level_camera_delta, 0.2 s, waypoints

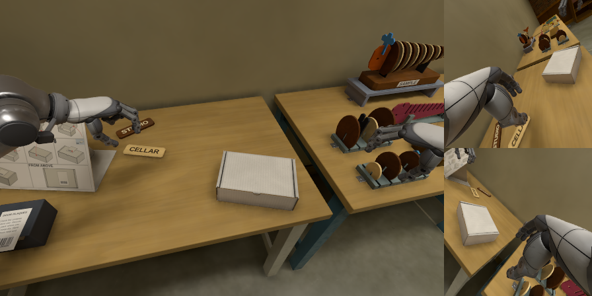R 394 400 339, -14 97 21, -51 -26 82, 75, tips 11 5 134, 25 96 135, 7 97 135, -12 97 131. L -260 400 430, 19 97 17, -72 26 -65, 48, tips 13 -19 134, 26 -83 135, 7 -83 135, -11 -43 71. Base. Head 8 46. Camera 638, 0 72 69, 100 0 0

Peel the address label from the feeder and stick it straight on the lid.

R500500500500500500499t500501499i500500500m500500500r500500500 L500500500500500500501t500500500i500500500m500500500r500500499 B501500507
